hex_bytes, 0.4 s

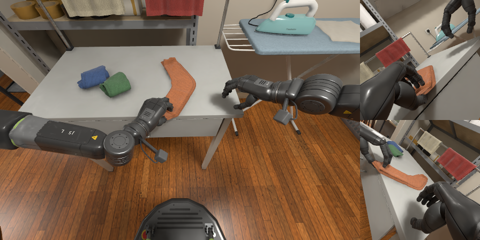R 182 373 343, -28 92 28, -65 -39 65, 40, tips 15 19 125, 21 74 125, 4 75 125, -13 75 122, -27 77 109. L -46 414 319, 28 77 57, -35 64 -69, 19, tips 15 -29 124, 21 -62 125, 4 -64 125, -12 -58 122, -28 -68 110. Base. Head 0 46. Camera 1251, 0 82 57, 100 0 0

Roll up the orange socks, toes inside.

8008008008008008009438008008008008008008008008008008008008008008007FC8187E77D67F9809EFA8027B68018008408028008418017FF84F8027FE8657F8800800800800800
